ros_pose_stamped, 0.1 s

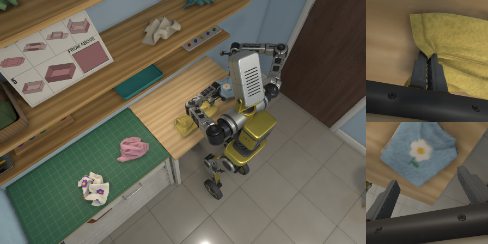R 435 -334 977, 0 0 -100, 65 -76 0, 88. L 377 -106 790, -1 7 -100, 0 100 7, 4. Base. Camera -292 702 2303, 40 -31 -86, -64 -77 -3
right_pose: {position: {x: 0.4351, y: -0.3337, z: 0.9769}, orientation: {x: 0.939, y: 0.344, z: 0.003, w: 0.000}}
right_gripper: {position: 0.0877}
left_pose: {position: {x: 0.3766, y: -0.1057, z: 0.7902}, orientation: {x: 0.001, y: -0.999, z: -0.036, w: 0.004}}
left_gripper: {position: 0.0038}
base: {forward: 0.0000, left: 0.0000, turn_left: 0.000}

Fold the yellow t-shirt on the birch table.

right_pose: {position: {x: 0.4352, y: -0.3337, z: 0.9768}, orientation: {x: 0.939, y: 0.344, z: 0.003, w: 0.000}}
left_pose: {position: {x: 0.3787, y: -0.1256, z: 0.7961}, orientation: {x: 0.001, y: -0.999, z: -0.034, w: 0.000}}
left_gripper: {position: 0.0000}
base: {forward: -0.0003, left: 0.0000, turn_left: 0.000}
